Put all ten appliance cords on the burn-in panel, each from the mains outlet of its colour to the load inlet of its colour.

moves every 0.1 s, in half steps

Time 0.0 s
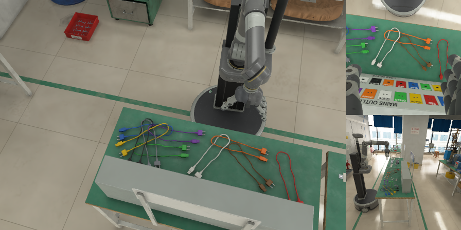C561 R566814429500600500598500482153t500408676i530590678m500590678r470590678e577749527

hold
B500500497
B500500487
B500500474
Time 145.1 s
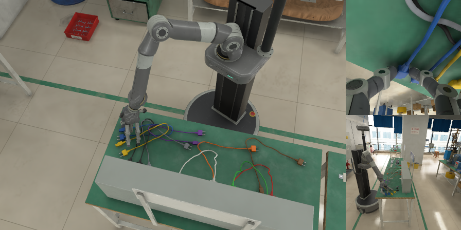C561 R409918461461590479545499411021t500476676i530624657m500520679r470621661e471774518

Rt500527488i500495505m500460477r500499501
R500498500t500532484i500493506m500455472r500495504
R500484500t500531485i500492506m500457474r500492506
R499468502t500525489i500492506m500464481r500491507
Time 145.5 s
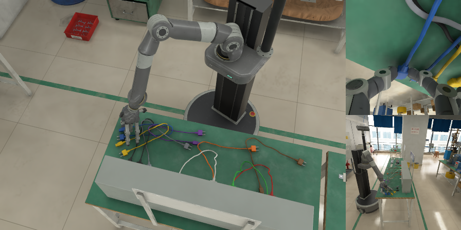C561 R409916461461590479545499411016t500478675i530616664m500517677r470614666e472772518

R502452510499510502500t500519492i500492506m500471486r500492505
R505440519500522504500t500515494i500492505m500477490r500492505
R511436540500534504500t500518493i500492505m500474488
R519440558500540506500t500521491i500492505m500468484r500494504
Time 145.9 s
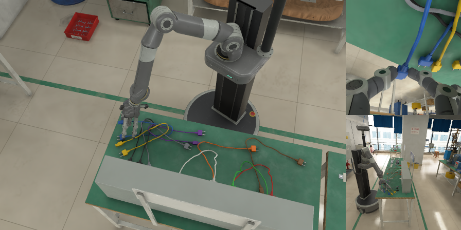C561 R410903468455588487527500404017t500478675i530606670m500517677r470605672e477762520

R524462576501542507500t500525488i500492505m500463480r500495503
R529488584503544508500t500528486i500492504m500459476r500497501
R534520578504542506500t500532484i500495502m500455472r500500499
R533542566504540506500t500534481i500497501m500451467r500499500
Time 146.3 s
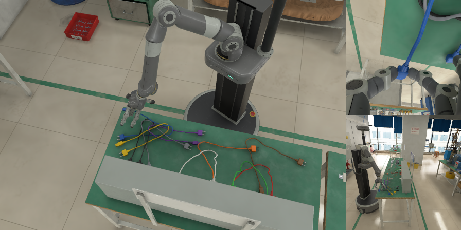C561 R417902486448586504495501400016t500478675i530598675m500517677r470601673e480756523

R524554545505532504500t500534482i500496501r500496502
R514556523503524503500i500497501r500494503
R506548511
R503534503502504501500
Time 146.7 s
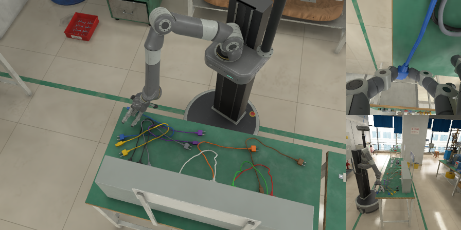C561 R419913491448584513480503402015t500479674i530595676m500517677r470596676e475765521

R502518501t500532484i500499501m500453470r500497501
Rt500527487i500496502m500459476r500496502
Rt500522491i500492503m500466483r500493503
Rt500517494m500474488
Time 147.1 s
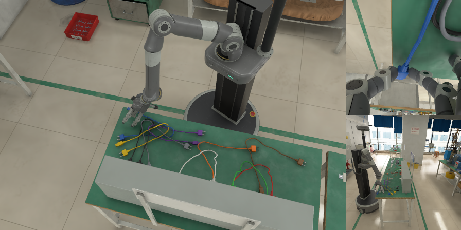C561 R419914491448584513479503402016t500478675i530590678m500517677r470591678e474767520

Rt500511496i500498501m500482493r500498500
Rt500504498i500502500m500493498r500502499
Rt500500499i500503499m500501500r500504499
Rt500499500m500502500r500503499
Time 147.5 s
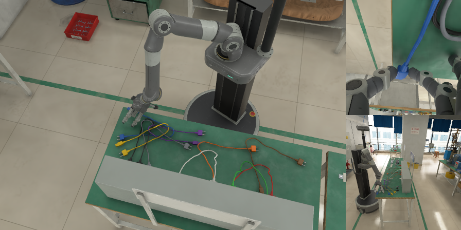C561 R419914491448584513479503402020t500476675i530592678m500519678r470592678e474767520

Rt500498500m500502500
hold
Rm500501499
Ri500504498m500503500r500504498
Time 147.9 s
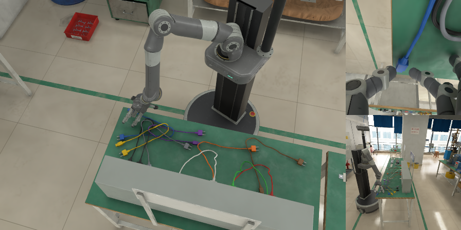C561 R419914491448584514479503402023t500475675i530592677m500521677r470593677e474767520

Ri500517491r500517491
Rt500499500i500517491m500503500r500524486
R501496498t500498500i500517490m500503500r500522486
R503474488i500515490r500515489
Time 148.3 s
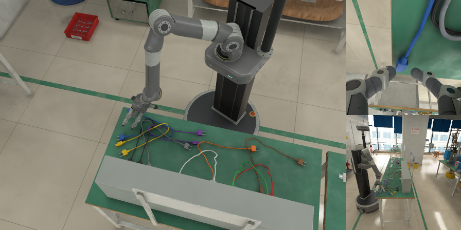C561 R419913491448584514479503402028t500473675i530612667m500525678r470617663e474766520

R504454476500498500500t500498501i500513491r500509493
R498452458499486497500i500510492
R492462442499472493500t500503500m500497500r500503497
R485474433499466493500t500505500m500496500
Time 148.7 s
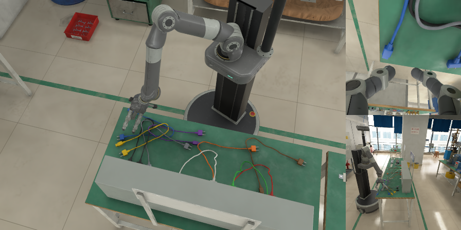C561 R419904480449586506494503400028t500473676i530624658m500524678r470624658e479759519

R481484427497466492500m500496500
R480490424498466490500t500504499i500499500m500494499r500500501
R478492423499466491500t500514495i500494505m500480492r500496504e495512491
R478492423499466493500t500504499i500501500m500494499r500500501
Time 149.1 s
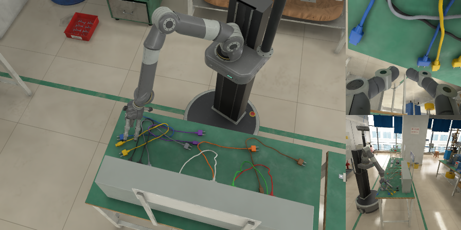C561 R414902463455589492520502402005t500483674i530621660m500511674r470623659e479760516

R479494426499464493500t500497501m500506502r500501499
R479496426499464491500r500502498
R479502426501466492500m500507502r500502498
R482516436500466494500t500498501r500504496
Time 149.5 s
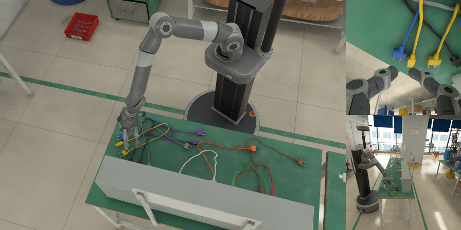C561 R410902446464592482545500411019t500478675i530624657m500520677r470622659e475767516

R483530447500468494500
R488536467500478496500
R496536483501486498500
R500522496
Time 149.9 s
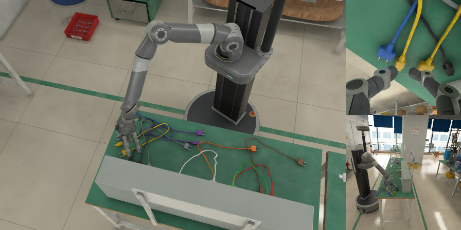C561 R409910439470593478558499418020t500477676i530624657m500520678r470622659e469779517

hold
hold
hold
R493510495502494494500t500495500m500505500
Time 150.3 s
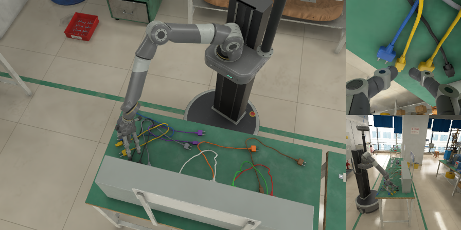C561 R408910439470593478559500419021t500477676i530624657m500521678r470622659e469779516

R488522493506490492500t500494500m500507500
R486528496507490490500
R490528493506490492500
R493524495
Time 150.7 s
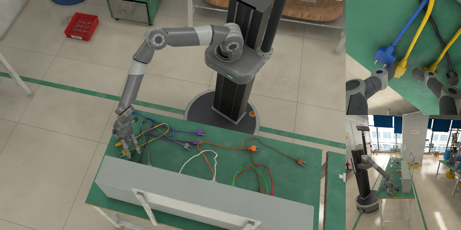C561 R406915438478596480564499424031t500473675i530624657m500527678r470622659e466789517

R497522497
R501520503t500497501
R503518503
R503518503t500495502
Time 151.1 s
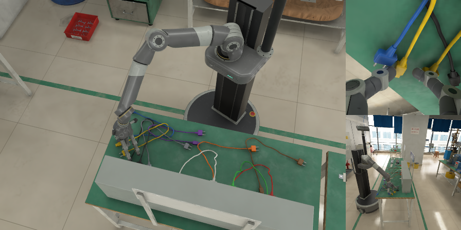C561 R405916437477595481565500424030t500474674i530624657m500527678r470622659e466791516

Rt500494503
R503516503t500493503
R503504503t500492503e496508516
R503492503t500492503e496502516
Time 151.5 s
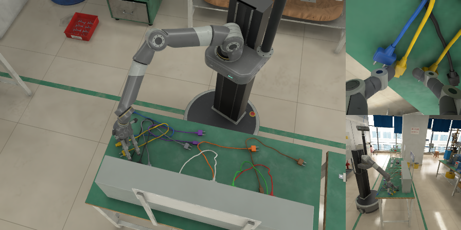C561 R405915438478596481565500424033t500471676i530624657m500527678r470622659e466791516

R501492503t500493502e500496511
Re498500504
Rt500502499
R499498502t500504499
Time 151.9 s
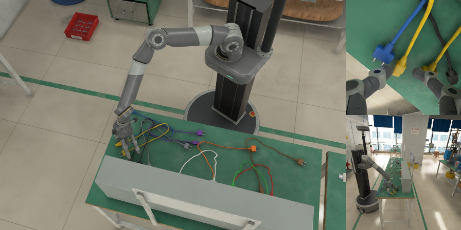C561 R406915438478596480564499424037t500467677i530624657m500527678r470622659e466791518

R499500502
R501506498
R502514496
R501516498
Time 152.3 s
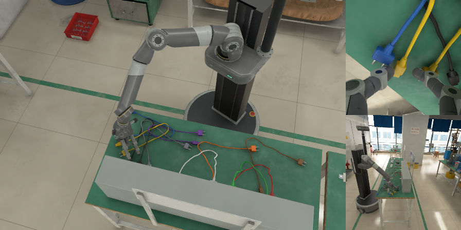C561 R405916437478595480564499424033t500471676i530624657m500527678r470622659e466791517

R502518501
hold
R504514502
Rt500497501
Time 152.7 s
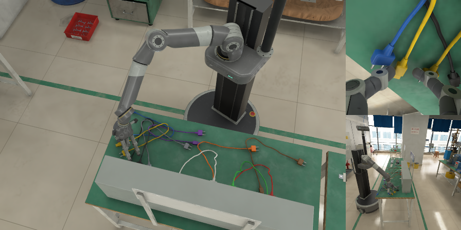C561 R406917437478596481565500424032t500472675i530624657m500527678r470622659e466792516

Rt500497501
hold
R500500500498500499500
hold
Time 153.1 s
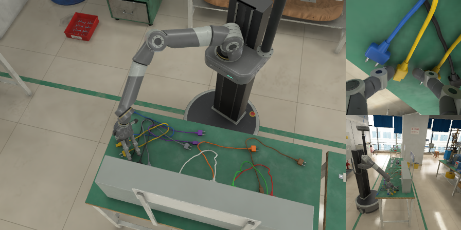C561 R406918438478595480564499424034t500471676i530624657m500527678r470622659e465793517

R499502502
R501502503r500503497
Rt500505500m500496500
hold
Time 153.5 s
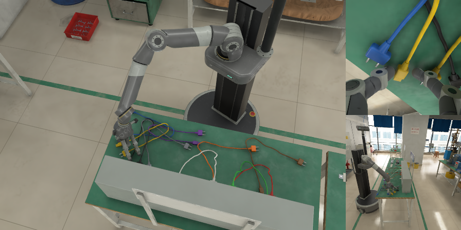C561 R406918438478595480564499424030t500472676i530624657m500526678r470621660e465793517

Rt500505500m500496500r500503497
Rt500505500m500496500
Rt500505500m500496500
Rt500505500m500496500
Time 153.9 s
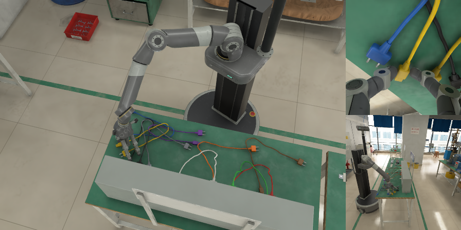C561 R406918438478595480564499424022t500477676i530624657m500522678r470621661e465792517

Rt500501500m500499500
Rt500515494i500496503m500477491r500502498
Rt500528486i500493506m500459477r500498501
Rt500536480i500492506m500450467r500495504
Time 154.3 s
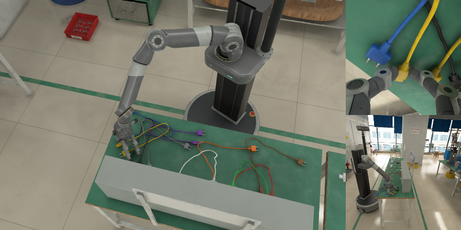C561 R406918438478595480564499424016t500479675i530619661m500518677r470616664e465793517

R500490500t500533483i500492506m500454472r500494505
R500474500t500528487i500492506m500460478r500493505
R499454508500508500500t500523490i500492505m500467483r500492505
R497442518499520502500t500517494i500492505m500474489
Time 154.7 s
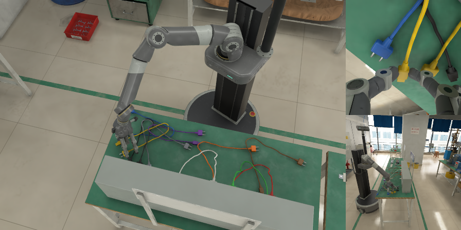C561 R405911439477595481561499421016t500480675i530609669m500519677r470607671e466788518

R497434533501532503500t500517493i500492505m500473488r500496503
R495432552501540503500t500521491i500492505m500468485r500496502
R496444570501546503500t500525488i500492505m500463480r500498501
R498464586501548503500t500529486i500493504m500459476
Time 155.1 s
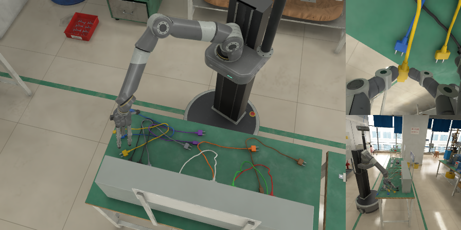C561 R404898452470595489533500406016t500480675i530600674m500518677r470603673e472772520

R502488592501546503500t500532483m500455472r500499500e520454515
R508506595504546502500t500535481i500498501m500450467e515468511
R513528586504546502500t500534481r500497501
R514548573504544502500r500496502
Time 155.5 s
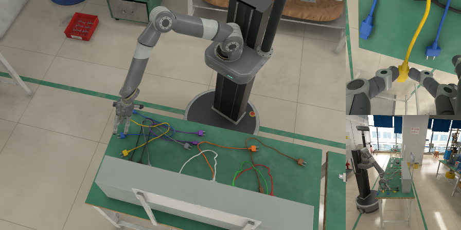C561 R406901472466594502498501400015t500480675i530597676m500518677r470600674e475764522

R512560553504538502500r500496502
R508562532502530501500
R505554515502520501500
R504540506r500498501
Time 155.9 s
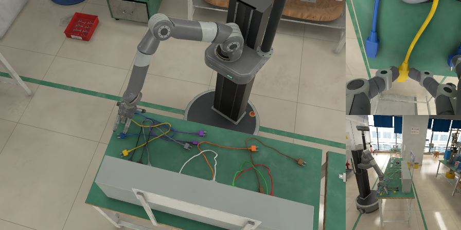C561 R407913479467594509478502402015t500480674i530599675m500518677r470597676e473770516

R502524501
hold
hold
R503512499
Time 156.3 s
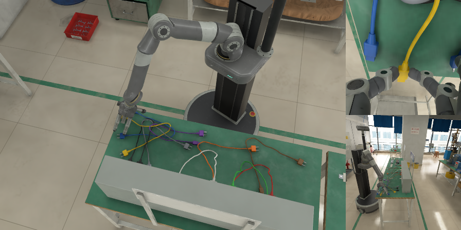C561 R407914479466594507478499402015t500480674i530601674m500518677r470596676e473771517

R500500500500500500500
R498500499
hold
hold
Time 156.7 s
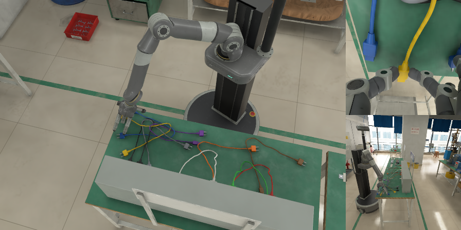C561 R407914479466594506478498402015t500480674i530599675m500518677r470596676e473770517

hold
hold
R500500500500500500500
hold
hold
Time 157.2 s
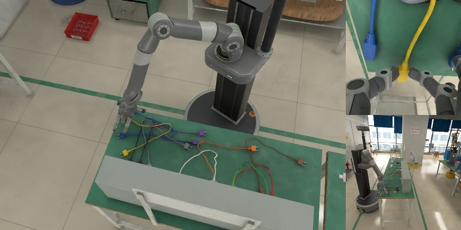C561 R407914479466594505478497402015t500480674i530598675m500518677r470596676e473770518

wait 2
Rt500519491i500499500m500469485
Rt500502499i500499500m500496499
Rt500499500i500501500m500501500
Rt500498500i500500501m500502500
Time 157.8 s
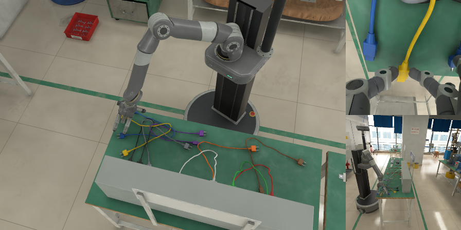C561 R407914479466594505478498402019t500479675i530599675m500520677r470596676e473770518

Rt500497500m500502500
Rt500498500i500499500
Ri500501499
Ri500501499
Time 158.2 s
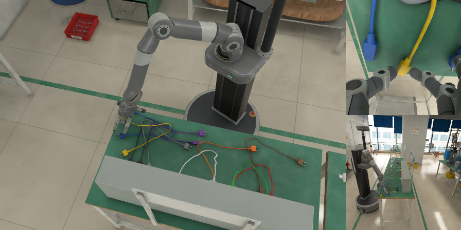C561 R407914479466594505478498402023t500476675i530599675m500522677r470596676e473770518

R502492494506500500500t500499500i500499500m500501500
R511474483511498500500i500498501
R522460464506486500500
R530460443502462501500t500498500i500511494m500502500r500513493
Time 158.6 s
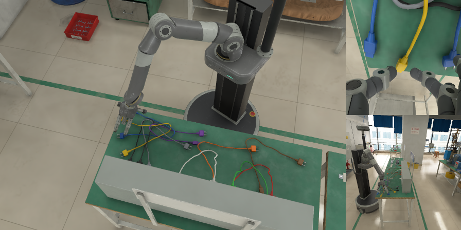C561 R410909475466594508483502401024t500476675i530598675m500523678r470596676e475767514

R531468433502442501500t500491500i500516490m500508500r500520488
R531482422502434501500t500489501i500516490m500510501r500520487
R530492415500432500500i500514490r500514490e497502507
R530496415498432499500i500511491r500510492e490510513
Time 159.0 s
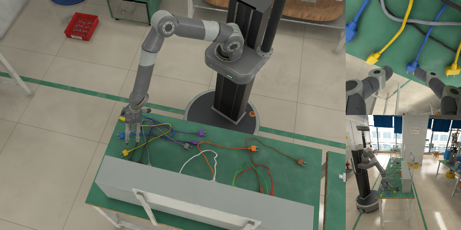C561 R417904458465593492531503405042t500467676i530617663m500532678r470617663e477763514

R528494418497434501500m500502500r500507494e487516516
R529494417497434501500i500504496e483524519
R526496418497436501500t500499500i500505496e476536525
R525496420497438501500r500501499e469552532
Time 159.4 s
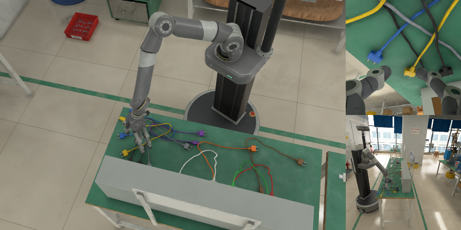C561 R424903439473593475573503432046t500465676i530621660m500534678r470624657e474768518

R524496423498438499500
R524496423498438499500i500501499
R524500423497440501500
R522516427497440501500
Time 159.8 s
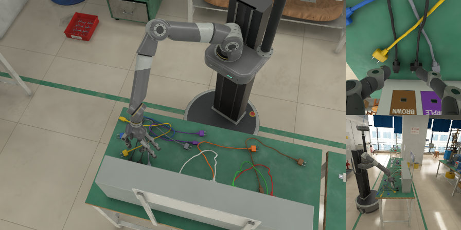C561 R429902421487593465596503472047t500464676i530625657m500534678r470624657e467782521

R519532434498442499500
R512540457498456499500
R506540481497472501500
R504524495
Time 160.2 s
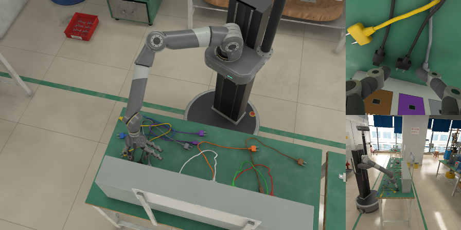C561 R433910411500593462600502506047t500464676i530625657m500534678r470624657e464798518

R501508498
R500500500500500500500
hold
hold
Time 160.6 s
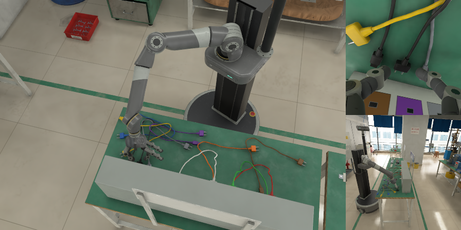C561 R433911411501593462600502507047t500464676i530625657m500534678r470624657e464799518

R499506493504504500500
R501514487510506498500
R502522486510506496500
R500522489508506497500
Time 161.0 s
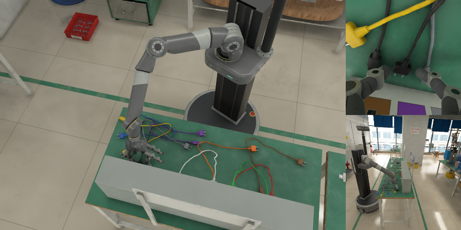C561 R433915409501595468600500503047t500464676i530625657m500534678r470624657e465800512

R500520494504504500500
R501518498502502501500
R501510498
hold
Rt500499500
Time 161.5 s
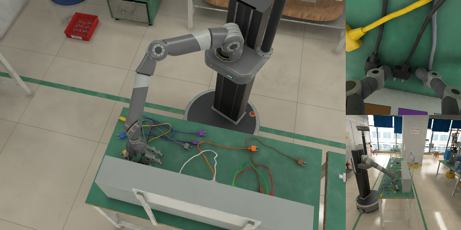C561 R433918408501595469600500501046t500464676i530625657m500534678r470624657e466802509

hold
Rt500504500m500495500
hold
Rt500505500m500494500
Rt500505500m500494500
